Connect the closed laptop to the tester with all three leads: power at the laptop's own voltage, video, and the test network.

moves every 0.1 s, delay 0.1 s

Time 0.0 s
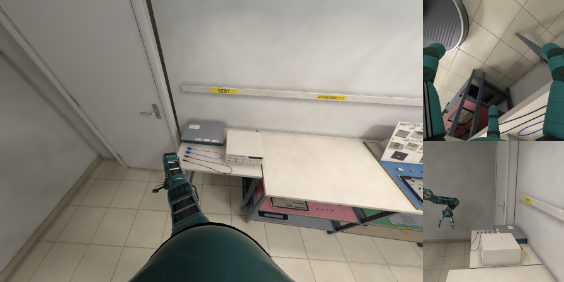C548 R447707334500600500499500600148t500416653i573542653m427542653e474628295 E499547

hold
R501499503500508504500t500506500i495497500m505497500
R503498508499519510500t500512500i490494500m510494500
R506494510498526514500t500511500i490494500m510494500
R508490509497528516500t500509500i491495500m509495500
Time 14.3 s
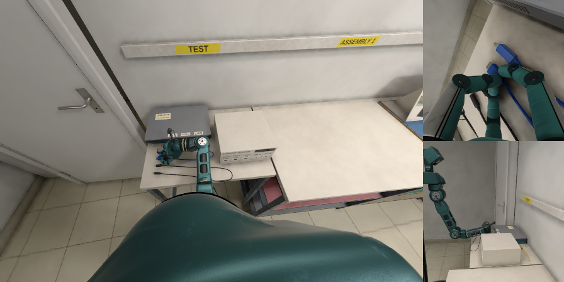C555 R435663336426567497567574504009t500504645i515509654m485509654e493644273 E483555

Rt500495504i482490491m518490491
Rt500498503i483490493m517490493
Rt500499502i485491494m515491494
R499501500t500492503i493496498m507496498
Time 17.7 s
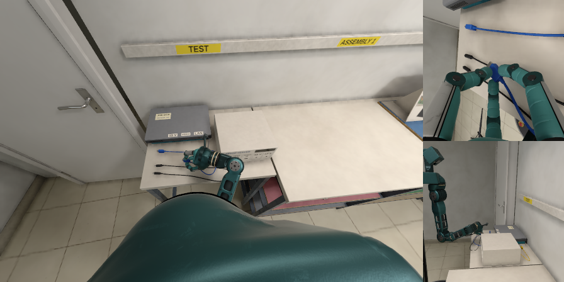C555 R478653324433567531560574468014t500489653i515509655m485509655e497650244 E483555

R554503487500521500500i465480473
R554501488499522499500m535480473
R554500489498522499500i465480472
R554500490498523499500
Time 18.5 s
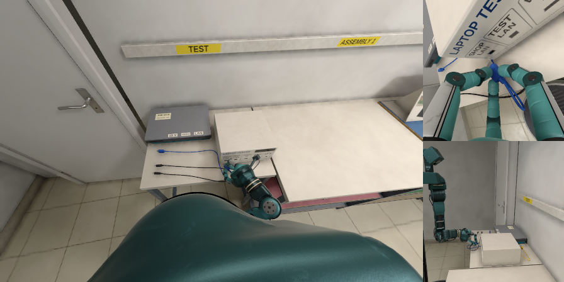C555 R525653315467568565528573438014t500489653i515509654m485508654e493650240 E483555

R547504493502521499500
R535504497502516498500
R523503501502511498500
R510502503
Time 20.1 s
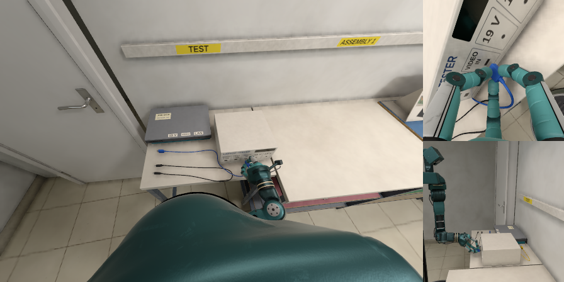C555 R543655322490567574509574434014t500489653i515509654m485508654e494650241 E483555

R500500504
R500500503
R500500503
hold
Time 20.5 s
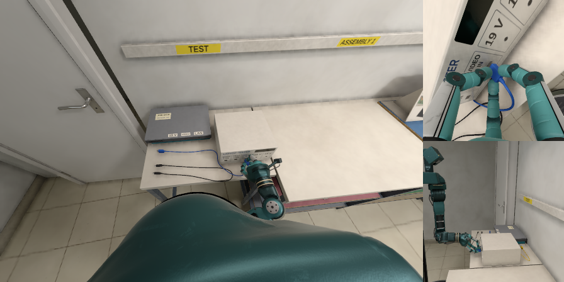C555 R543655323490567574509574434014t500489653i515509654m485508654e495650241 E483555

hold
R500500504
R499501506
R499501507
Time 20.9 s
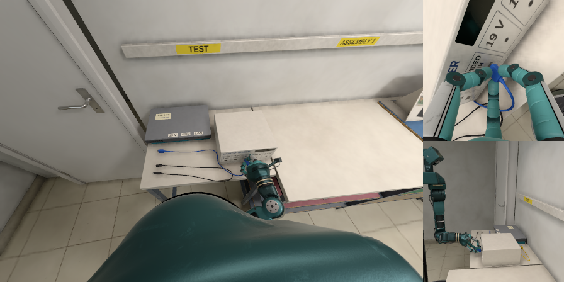C555 R543655324490567574509574434014t500489653i515509654m485508654e495650241 E483555

R499501508
R499501509
R499501509500500500500
R499501507
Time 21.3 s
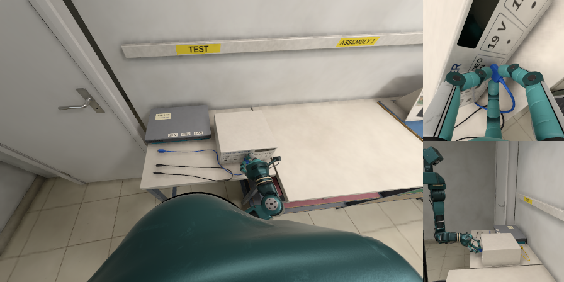C555 R543655325490567573509574433014t500489653i515508654m485509654e495650242 E483555

Ri465480473
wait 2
R500500504t500505500i487492493m513492493
R500499502i494496497m507496497
R500499500t500506500i495497498m505497498
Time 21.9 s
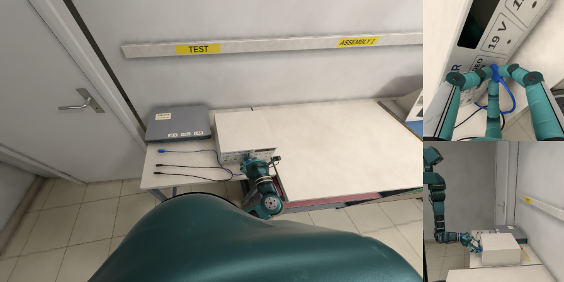C555 R543655325490568573509574433014t500490653i515509654m485509654e495650242 E483555

R500500498t500501498i492496496m508495496
Rt500503497i488493494m512493494
Rt500506495i483490491m517490491
Rt500507496i482490490m518490490
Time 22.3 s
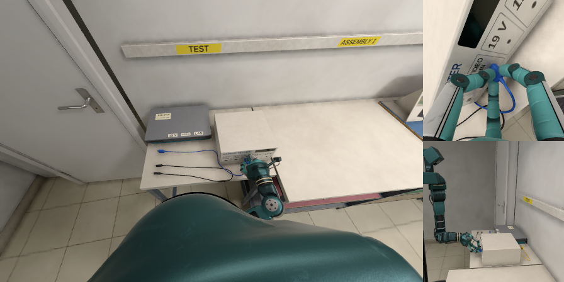C555 R543654324490567573509574433011t500495651i516509654m484509654e495650241 E483555

hold
Rt500501500i483490491
R500499500t500495502i488493493m512493493
R500499501t500484504i497498497m503498497
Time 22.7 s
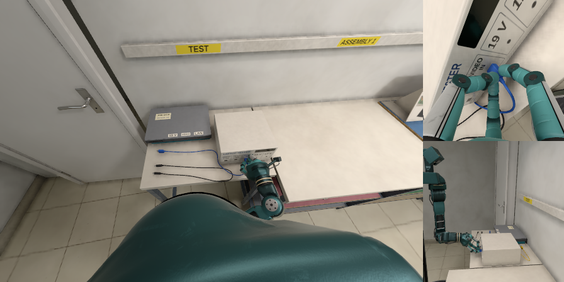C555 R543655324490567573509574434008t500500648i515509654m485509654e495650241 E483555

Rt500479504i503502498m497502498
R500500499t500482503i504502499m496502499
R500499497i504502499m496502499
R500498495
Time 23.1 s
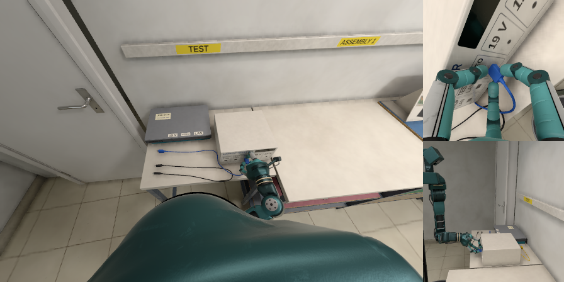C555 R543655324490567573509574433025t500480652i518511653m481511653e495650241 E483555

R501496493i501500500m499500500
R501494491
R501492488
R502491486
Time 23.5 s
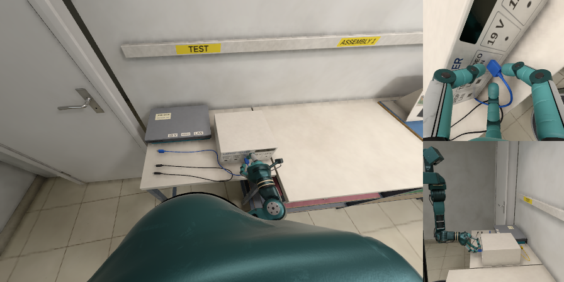C555 R544652320490567574509574434030t500477653i520512653m480512653e494650241 E483555

R502491488
R501493491
R500496495
R500499498
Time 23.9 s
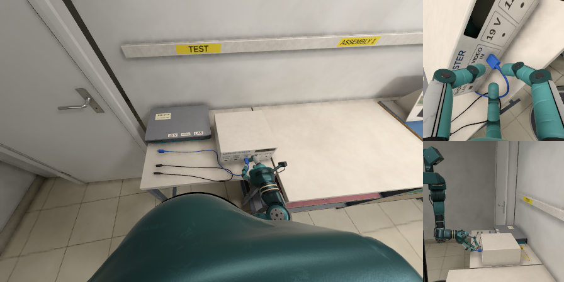C555 R544649316490567574509574434029t500477653i520511653m480512653e495650241 E483555

hold
hold
R482488502502493499500t500502499i498499499m502499499
R463477504503486498500t500505498i494496497m506496497
R453478504504482497500t500501499i499499499m502499499
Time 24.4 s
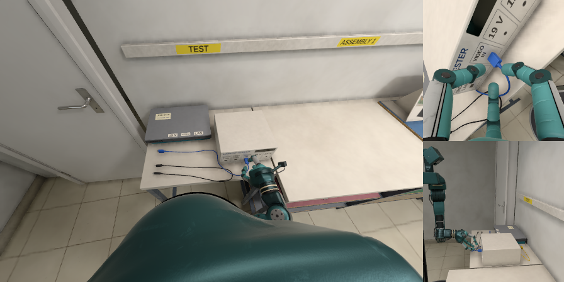C555 R541647316488566574512575435029t500477653i520511652m480511653e494650241 E483555

R450484504504481497500t500503499i496498498m505497498
R449492505505481496500t500506498i493496497m507496497
R449499505506480496500t500508497i490494496m510494496
R448503506506480497500
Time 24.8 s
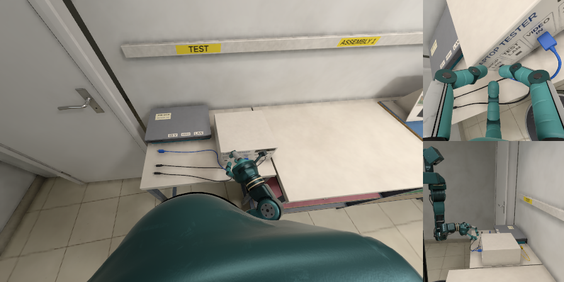C555 R517640318470563572535577447014t500484650i513507649m488507649e490650238 E483555

R448505507506481497500t500495503i506504504m493504504
R448505509505481497500
R449503510504480496500
R449499511504480496500
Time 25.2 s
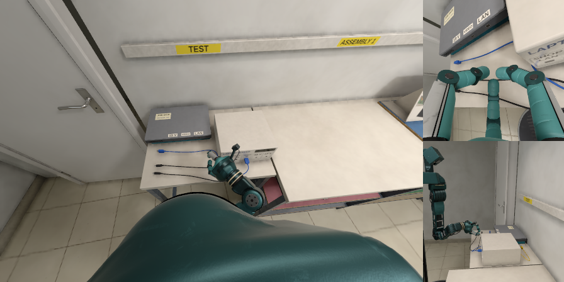C555 R494642322453560565552578466020t500481652i515509652m485509652e490649235 E483555

R449497512504481496500t500499500
R449498513504481496500
R450502515504481496500
R451509515503482496500
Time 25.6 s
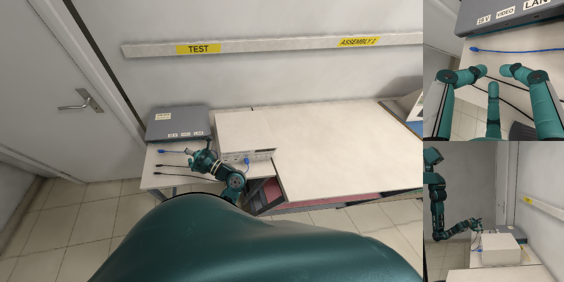C555 R474641326441560554563576484023t500480652i517510652m483510653e494650238 E483555

R453517514503483496500
R458523512504485496500
R463526509503487496500
R472522506502491497500
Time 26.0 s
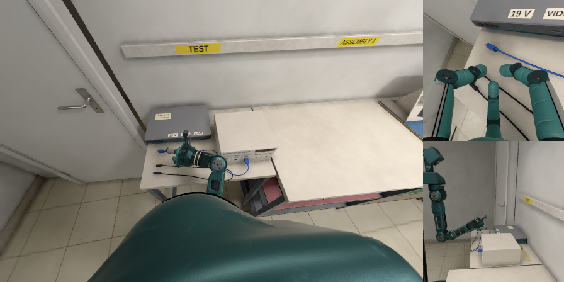C555 R452649331433562540570571507024t500480652i517510652m482510653e496649249 E483555

R482515504502494499500
R492508502
R498503501500499500500
hold
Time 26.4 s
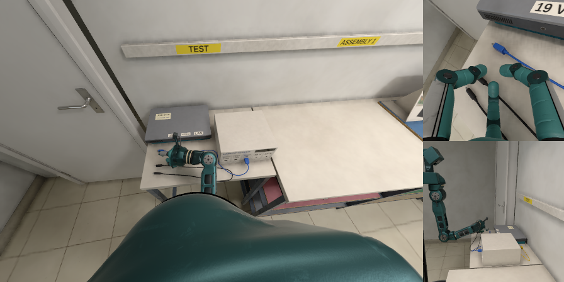C555 R445654332431562536570570514024t500480652i517510652m482510653e496649251 E483555

hold
R491501507
R482502515
R478503518
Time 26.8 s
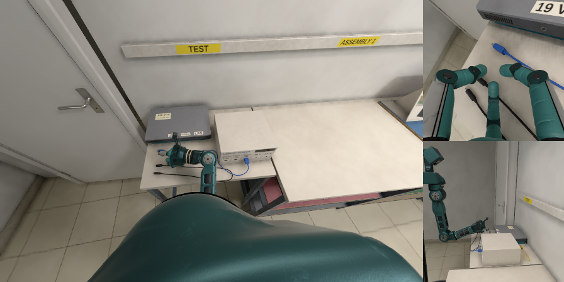C555 R443655333431563536570570514024t500480652i517510652m482510653e495649252 E483555

R479503517
R484504513
R489505509
R494506504
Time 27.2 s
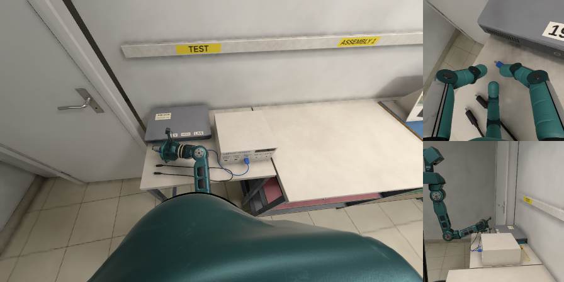C555 R435656340431563536570570514024t500480652i517510652m482510653e494648258 E483555

R498506501
R500505500
R501504501
R500504500
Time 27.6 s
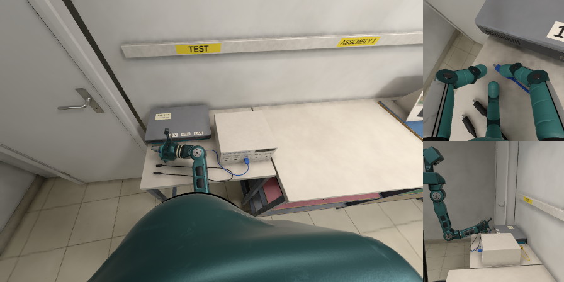C555 R433659341431563536570570514024t500480652i517510652m482510653e493648259 E483555

R500505500
hold
hold
hold
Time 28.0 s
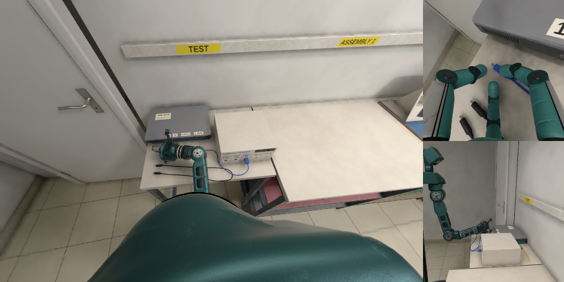C555 R433660342431562536570570514023t500480652i517510652m482510653e493648259 E483555

R500502502i501501500
R500502505
R500502506i502501501
R500503506i503502502
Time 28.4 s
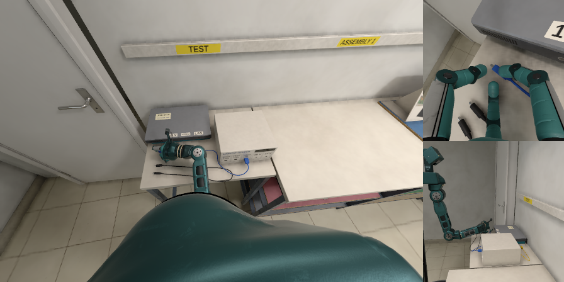C555 R433660343431562536570570514023t500480652i516509651m482510653e493648261 E483555

R500504506496500500500
R500504506491500501500i502501501
R501504505486500502500
R501504504482500503500
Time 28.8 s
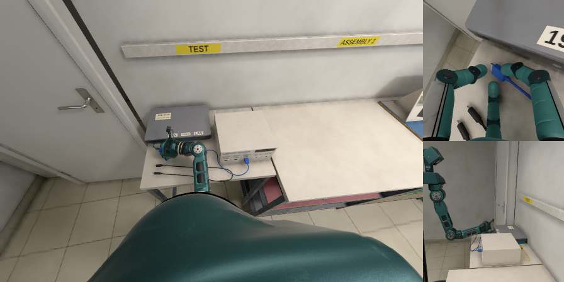C555 R433661346430564531569572509025t500480652i519511653m482510653e493647264 E483555

R500503504481500503500i499499500
R500502503482500503500i498499499
R501502502489500502500
R501503501t500503500i496498499m503498500
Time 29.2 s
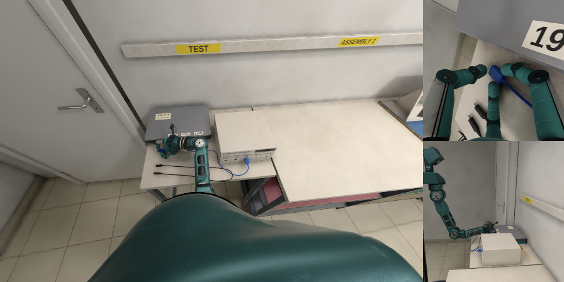C555 R433663346427567513566574489025t500480652i519511653m482510653e493645271 E483555

Rt500505500i499499500m505497500
Rm502499500
Rt500505500m500500499
Rt500505500
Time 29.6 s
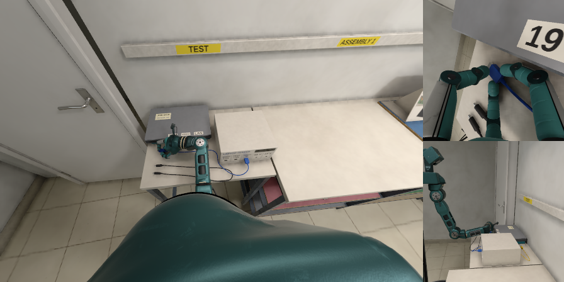C555 R433663347427567513566574489020t500485652i518510653m483510653e493644272 E483555

Rt500502499i495497498m507496497
Rt500509495i485491492m517490492
Rt500516489i474485483m527484483
Rt500521486i468481476m532481476
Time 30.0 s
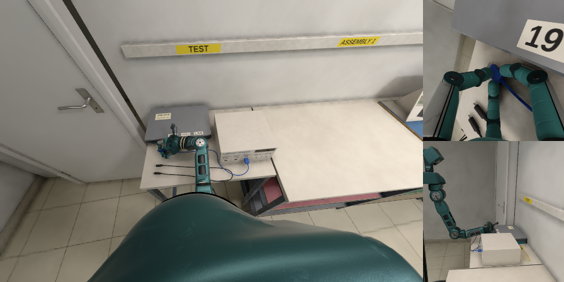C555 R434663346427567513566574489010t500495648i517510652m486508652e493644272 E483555

Rt500514490
Rt500505497m531482476
Rt500503499i467481476
Rt500502499
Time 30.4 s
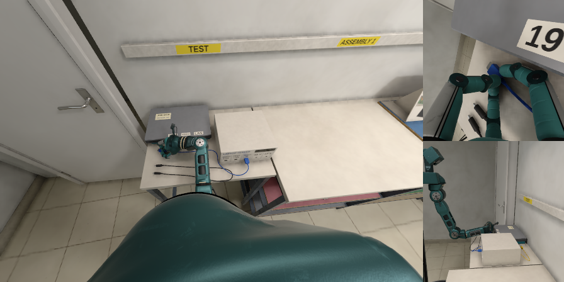C555 R433663346427567513566574489009t500503642i517510652m487508652e493644272 E483555

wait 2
Ri467482475m531483475
R500499500i467482475m531483475
R500498500t500502499i467482475m532483475
R500496500i467482475m532483475
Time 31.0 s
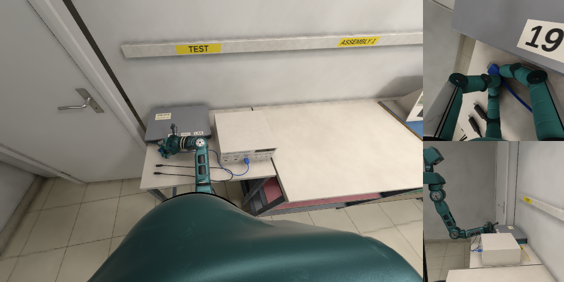C555 R433663346427567513566574489009t500503642i517510652m487508652e493644272 E483555

R500494500i467482475m532483475
R500492500i467482475m532483475
R500491500t500502500i466482475m532483475
R500489500i466482475m532483475
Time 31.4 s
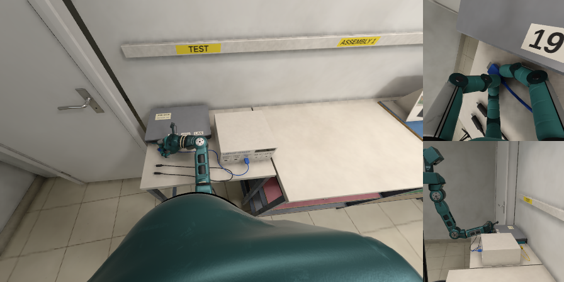C555 R433661346427567513566574489009t500503642i517510652m487508652e493644272 E483555

R500489500i466482475m532483475
R500490500i466482475m532483475
R500492500i466483475m532484475
R500494500t500501500i466483475m533484475
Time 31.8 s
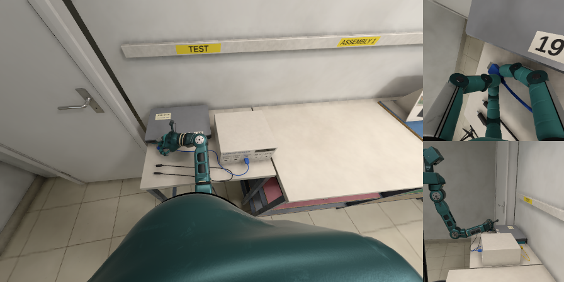C555 R433656346427567513566574489009t500503643i517510652m487508652e493644273 E483555

Ri466483475m533484475
Ri466483475m533484475
Ri466483475m533484474
Ri466483475m533484474
R501498499500502501500i466483474m533484474
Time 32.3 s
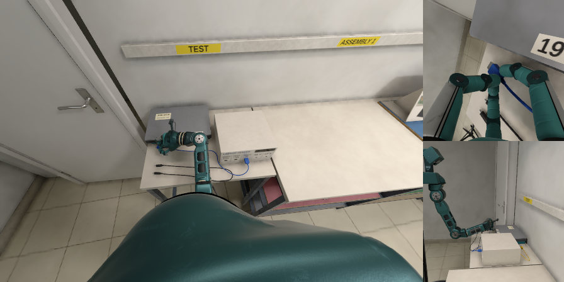C555 R433655346427567513566574489009t500503643i517510652m487508652e493644273 E483555

R510490496504512505500i465483474m533484474
R521481493507523510500i465483474m533484474
R526477488509529512500i465483474m533484474
R525478485510530511500i465484474m533484473
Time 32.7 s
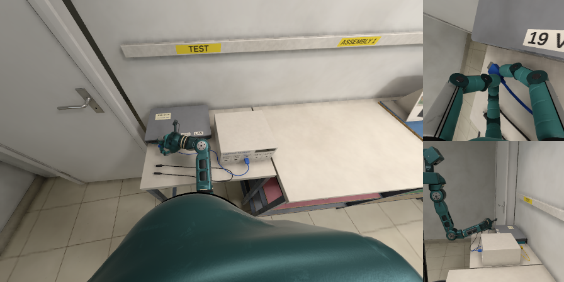C555 R439649345426558534555581480009t500503643i517510652m487508652e495649255 E483555

R522483486509531510500i465484474m533485473
R518488488508530509500t500500501i465484474m534485473
R514492491507529507500i465484474m534485473
R511496494505528506500i465484474m534485474
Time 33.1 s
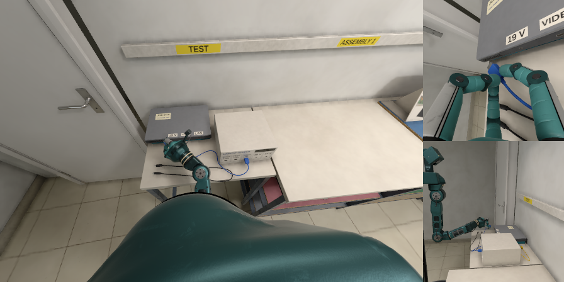C555 R448642341440544566534590472009t500503643i517510652m487508652e496650234 E483555

R512503498502528504500i465484474m533485474
R515510501498527502500t500501500i465484475m534485474
R517516504493523501500i465484475m534485474
R519522506488519499500i465484474m534485473
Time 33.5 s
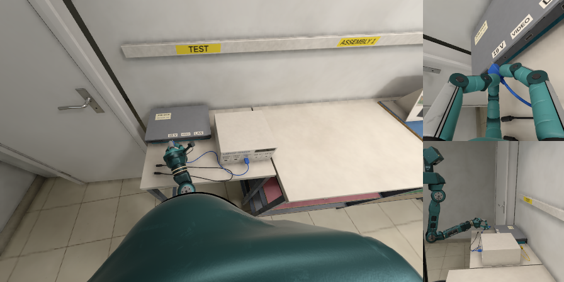C555 R454643340469539587516592465008t500503643i517510652m487507652e503648225 E483555

R520523508486515497500i465484474m534485473
R520519510485511497500i465484474m534485473
R517514511487507498500i465484474m534485473
R511509511491503499500i465484474m534485473
